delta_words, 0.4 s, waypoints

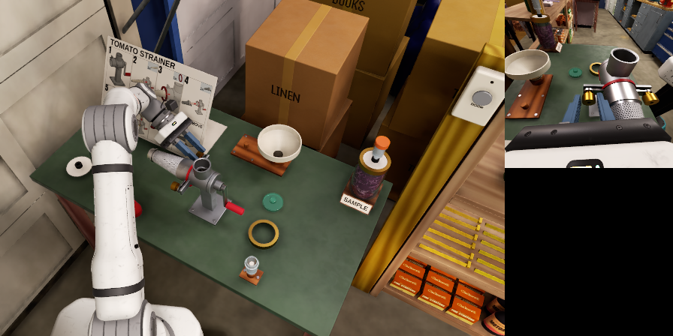R -147 955 751, 71 53 -47, -47 -15 -87, 30. Camera 1111, 1 81 59, 100 -2 0

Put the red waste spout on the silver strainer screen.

R left 6 up 5 away 3 tipaway 0
